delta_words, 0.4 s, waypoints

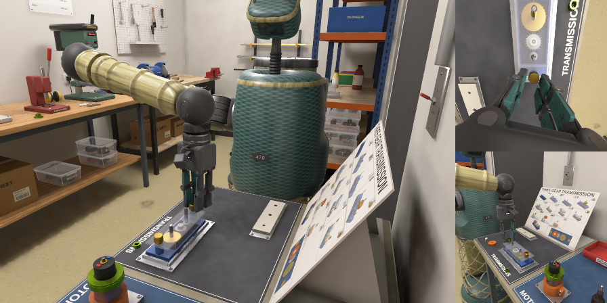R -71 360 685, 0 100 -1, -76 1 65, 25. Camera 429, 0 32 95, 100 -1 0

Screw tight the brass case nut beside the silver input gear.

R left 12 away 4 ccw 47
